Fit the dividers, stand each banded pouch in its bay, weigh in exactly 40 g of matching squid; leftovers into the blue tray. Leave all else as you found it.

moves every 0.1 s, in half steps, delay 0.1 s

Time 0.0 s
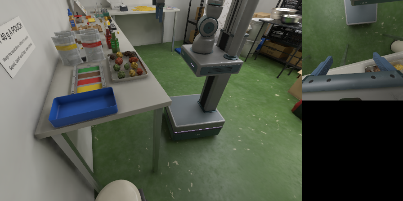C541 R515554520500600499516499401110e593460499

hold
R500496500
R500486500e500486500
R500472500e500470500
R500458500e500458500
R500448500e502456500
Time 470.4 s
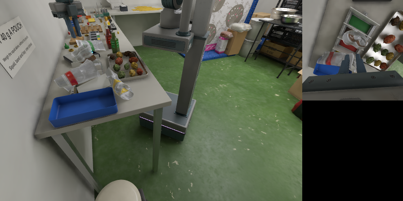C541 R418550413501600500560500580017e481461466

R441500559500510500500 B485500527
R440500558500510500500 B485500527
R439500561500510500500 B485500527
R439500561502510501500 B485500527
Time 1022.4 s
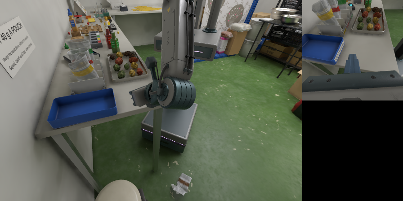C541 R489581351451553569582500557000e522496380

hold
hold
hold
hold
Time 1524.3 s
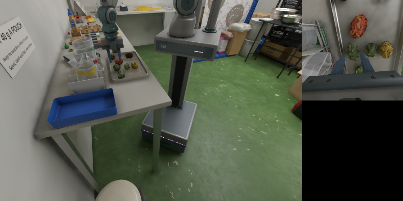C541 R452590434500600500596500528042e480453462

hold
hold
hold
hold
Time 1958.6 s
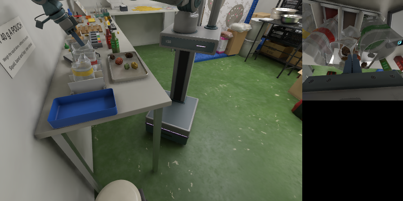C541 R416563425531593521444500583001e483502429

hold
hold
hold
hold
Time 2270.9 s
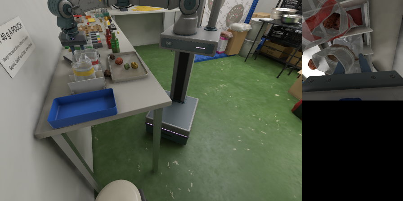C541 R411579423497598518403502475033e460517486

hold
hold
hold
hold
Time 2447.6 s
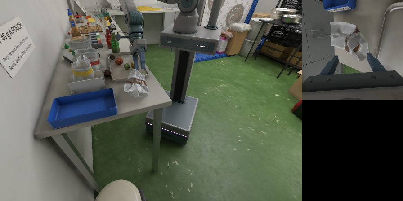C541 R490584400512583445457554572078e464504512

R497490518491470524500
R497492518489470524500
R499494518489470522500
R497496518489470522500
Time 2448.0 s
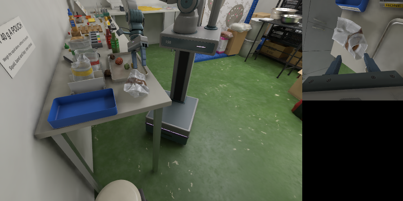C541 R490582404511580442431549554060e467502518

R495498515491470524500e508496521
R494500515490472526500
R494502513488474528460
R494506513488474528500
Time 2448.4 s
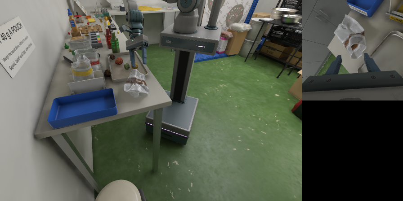C541 R489581407510578438415539535060e469500523

R497506512488474528500
R495508511488474528500
R495508511488474528500
R493508510488474528500
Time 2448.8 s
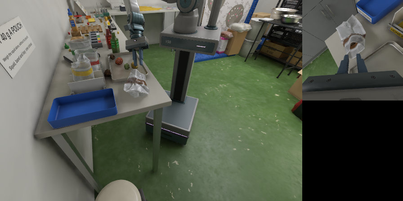C541 R488582409508574433405525517020e470501527

R495510511488474526500
R495510511488474526500
R495510509488476526500
R496506505493486517500
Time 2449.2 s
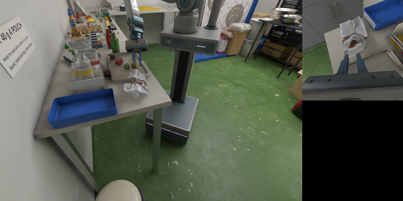C541 R486584411507568427400505495020e472502530

hold
R500500500
R500500500500500500500
R500500500501500498480
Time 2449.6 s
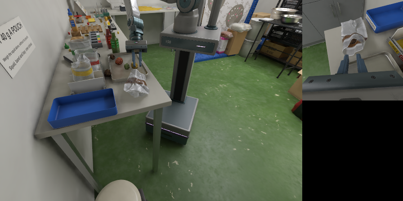C541 R486585412507567426400500491020e472503532

R499500498501508490500
R499502498504518480500
R497502497505522475500e498520506
R497502497506522475500e498518506
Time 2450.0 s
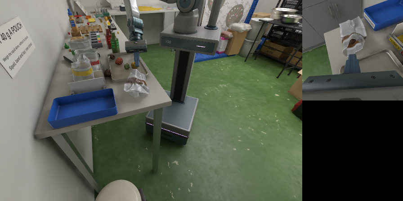C541 R486585412507568427400509498000e472504532

R497502495504524474500
R499502496504524474500
R497502495504522474500
R497502497506522475500
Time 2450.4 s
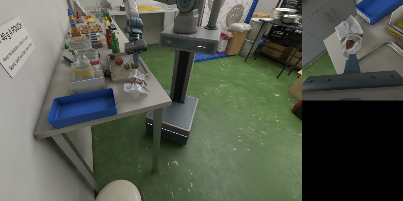C541 R486585411508569428405527515000e472508533

R497502495505522475500
R499500496505522475500
R497502495504522474500
R497502497504524474500
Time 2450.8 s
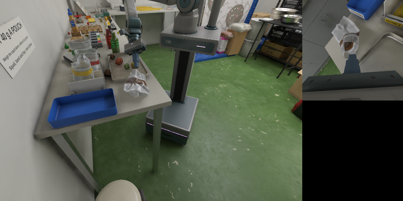C541 R485586410510570429415543531000e471510532

R497502497504524472500
R499502498506522473500
R499502496505522475500
R497502495505522475500
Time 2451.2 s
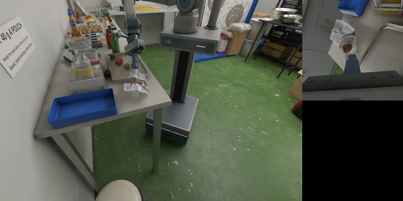C541 R485586409511571430431556545000e471513532

R497500495504522474500
R497500495504522474500e500522500
R499502496504522474500
R499502498506524475500
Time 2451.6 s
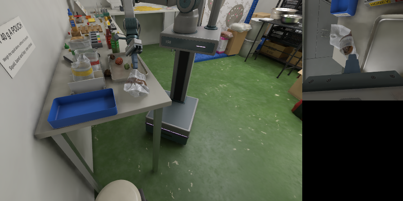C541 R484586408513571430450565557000e471516532

R499502498506524475500
R499502496505522475500
R499504496504522474500
R499508489503522476500
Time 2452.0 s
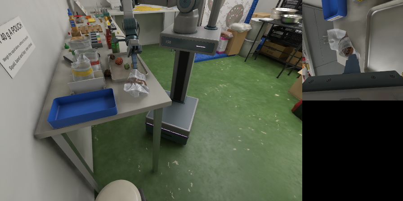C541 R484587408515571431472570566000e470519532

R505530470503514484500
R510552447e477556445
R511558443e479564444
R512548453500500500500
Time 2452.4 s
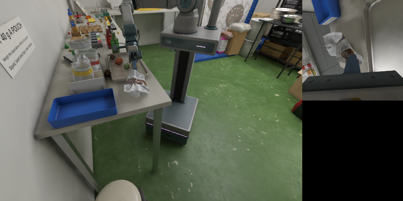C541 R485594400516571431485571569000e468525527

R509538463
R508534467
R504522480
hold
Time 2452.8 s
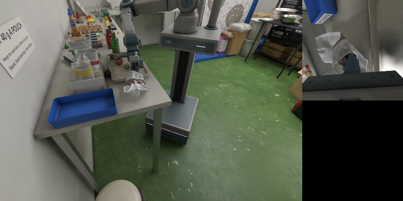C541 R487602392516570431485571569000e465535518

hold
R500502500
hold
hold
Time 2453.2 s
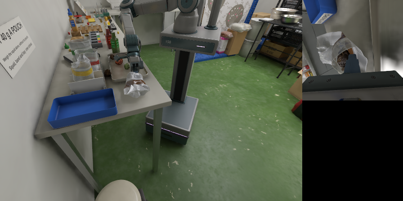C541 R487602392516570431485571569000e465536517

hold
hold
hold
hold
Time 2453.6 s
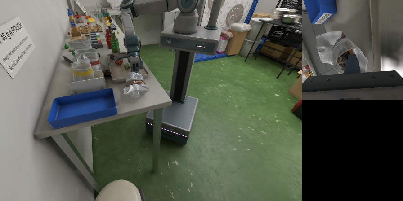C541 R487602392515570430485571569000e465536517

hold
hold
hold
hold
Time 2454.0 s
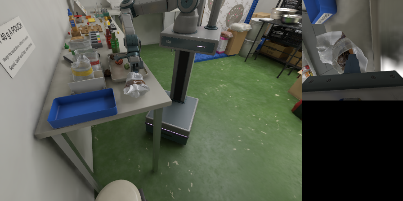C541 R487602392515570430485571569000e465536517

hold
hold
hold
R500504500
R500506500502500501512
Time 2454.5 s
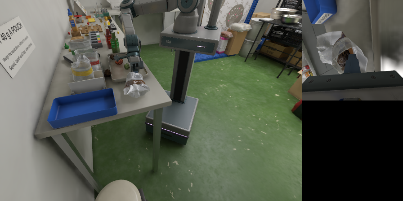C541 R487602392515570430485571569000e465536517

R501502496
R501506498504500499509
R501504496502500499500
R499506498502500499507
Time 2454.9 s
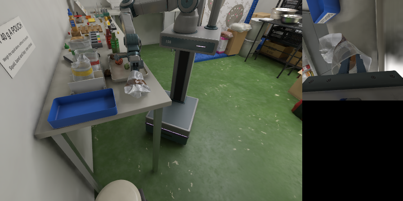C541 R487600391516570430484572568017e465536516

R499504496
R499506498504500501508
R499504496
R501506498502500501508
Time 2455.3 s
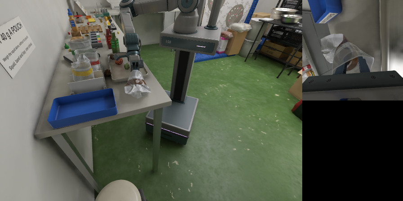C541 R487599390516570430485572568028e465535515

R499504496
R501506496
hold
hold
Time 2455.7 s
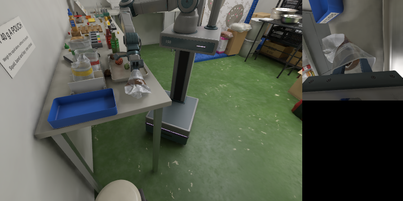C541 R487599390516570430485571568035e464535514

hold
hold
R501504498502500501505
R501502498502500501509
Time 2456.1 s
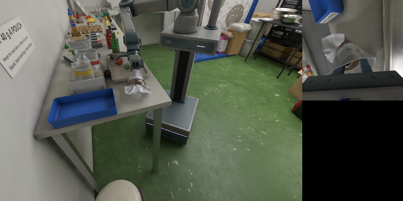C541 R487599389516570431485571569036e464535514

R501504498504500499500
R501506498508500500505
R501506496512500502500
R501506496516500503503e492486472
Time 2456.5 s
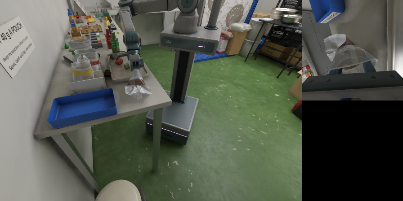C541 R488598389516572432484570570047e464533512

R501506496514500502500
R501506496512500503500
hold
hold
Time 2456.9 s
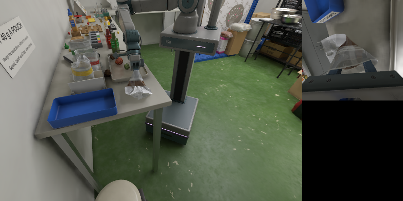C541 R488598388514578439483563576049e462530507

hold
hold
hold
hold
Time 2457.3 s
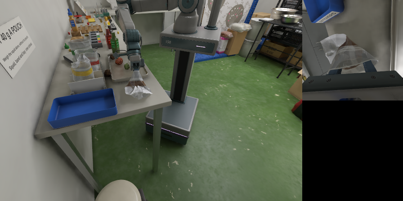C541 R488598388514578439483562576049e462530507

hold
hold
hold
hold
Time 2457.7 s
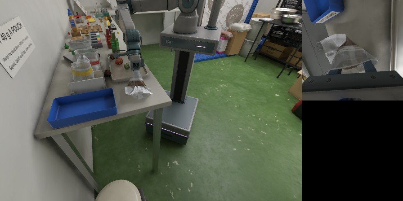C541 R488598388514578439483562576049e462530507

hold
hold
hold
hold
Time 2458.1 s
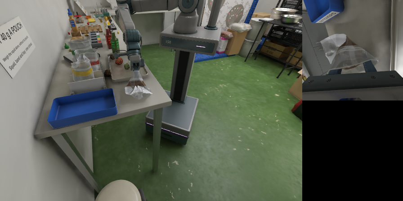C541 R488598388514578439483562576049e462530507

hold
hold
hold
hold
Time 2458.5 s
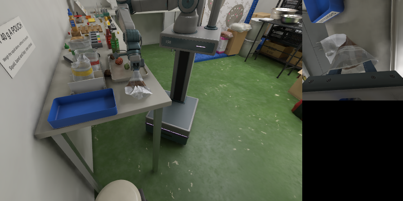C541 R488598388514578439483562576049e462530507

hold
hold
hold
hold
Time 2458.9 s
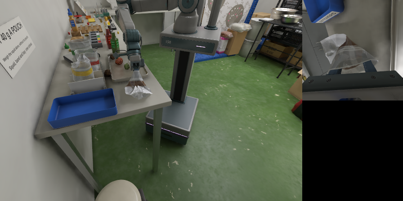C541 R488598388514578439483562576049e462530507

hold
hold
hold
hold
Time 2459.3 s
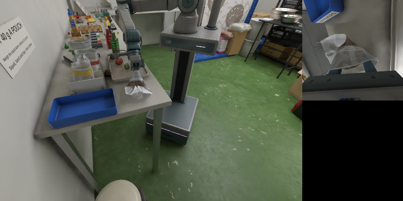C541 R488598388514578439483562576049e462530507

hold
hold
hold
hold
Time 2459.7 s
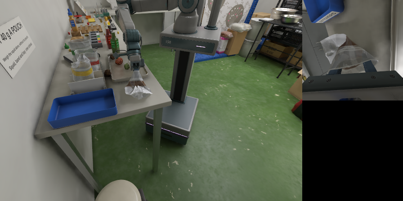C541 R488598388514578439483562576049e462530507

hold
hold
hold
hold
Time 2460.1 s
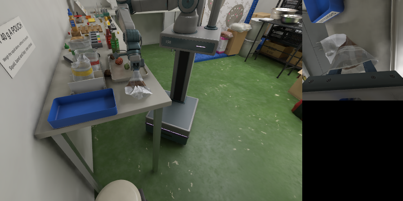C541 R488598388514578439483562576049e462530507

hold
hold
hold
hold
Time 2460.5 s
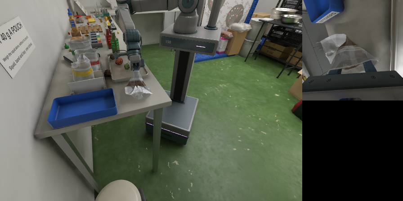C541 R488598388514578439483562576049e462530507

hold
hold
hold
hold
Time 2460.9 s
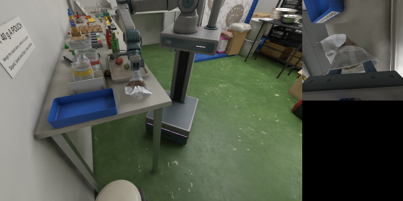C541 R488598388514578439483562576049e462530507

hold
hold
hold
hold
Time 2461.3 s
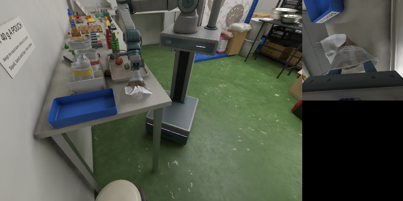C541 R488598388514578439483562576049e462530507

hold
hold
hold
hold
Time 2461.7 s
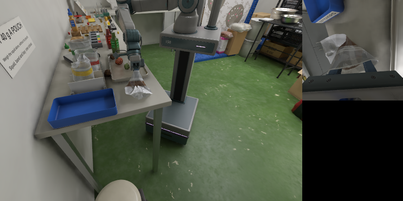C541 R488598388514578439483562576049e462530507

hold
R499504504492500498497
R498502508483500495500
R497502512476500495497
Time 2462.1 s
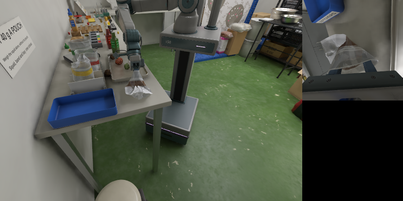C541 R488598388514577438483564575046e462530508

R498506512478500496500
R499508510484500497497
R497512510492500498500
R497514510498500499497
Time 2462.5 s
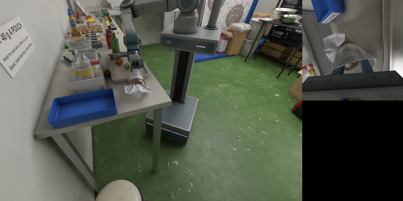C541 R487598390516566427485575565038e465537517

R497518512
R497520510504500501497
R497522512506500500500
R497522510508500500497
